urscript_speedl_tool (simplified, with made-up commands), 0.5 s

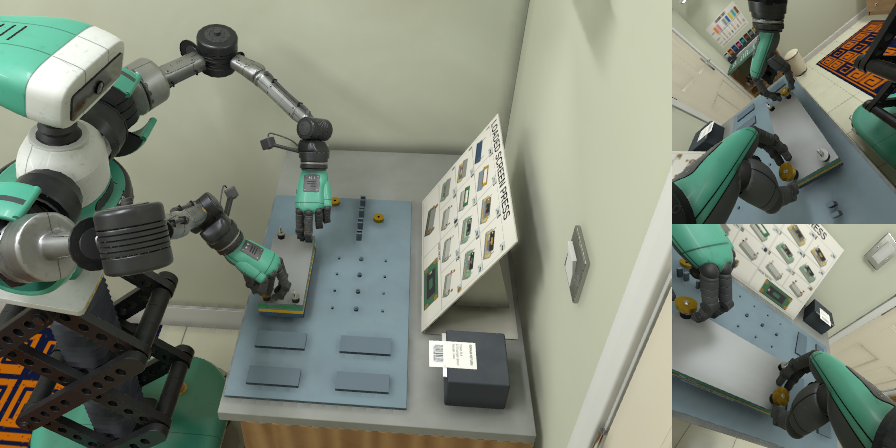R -162 1002 954, -1 100 0, 97 1 -23, 28, tips 14 25 123, 24 68 125, 6 69 125, -10 43 56, -22 41 51. L -85 1001 1135, -1 100 1, 6 -1 100, 30, tips 15 -24 124, 24 -69 125, 7 -70 125, -10 -40 63, -21 -39 58. Base. Camera 1080, -1 66 75, 100 2 0

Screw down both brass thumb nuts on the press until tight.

right: speedl(in_tool([0.000, -0.003, -0.002, 0.00, 0.00, -1.45]), a=5)
right: rq_move(177)
right: set_thumb([0.002, -0.003, 0.002])
right: set_index([0.000, 0.002, 0.000])
right: set_middle([0.000, 0.000, 0.000])
right: set_ring([0.001, -0.004, 0.011])
right: set_little([0.000, -0.003, 0.009])
left: speedl(in_tool([0.000, 0.000, 0.001, -0.01, 0.01, -1.45]), a=5)
left: rq_move(174)
left: set_thumb([0.000, 0.000, 0.000])
left: set_index([0.000, 0.000, 0.000])
left: set_middle([0.000, 0.000, 0.000])
left: set_ring([0.000, 0.000, 0.004])
left: set_little([0.000, 0.000, 0.000])
set_base([0.000, 0.000, 0.000])
